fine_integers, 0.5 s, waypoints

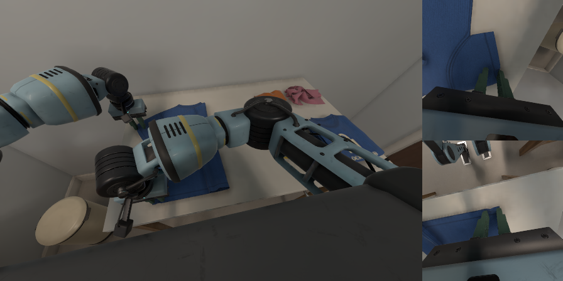R 328 125 834, 1 -1 -100, 0 100 -1, 18. L 639 202 835, 5 0 -100, -1 100 0, 21. Base. Head -11 54. Camera 191 -15 1281, 57 -12 -81, -20 -98 0
32792,12501,83436,-22,31347,-161,1807,63917,20250,83466,-173,30940,41,2050,0,0,0,-2004,9479

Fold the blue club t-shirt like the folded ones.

32812,11869,83151,22,31248,-80,886,63869,19555,83067,-196,30994,78,1022,18,-31,3,-2000,9478
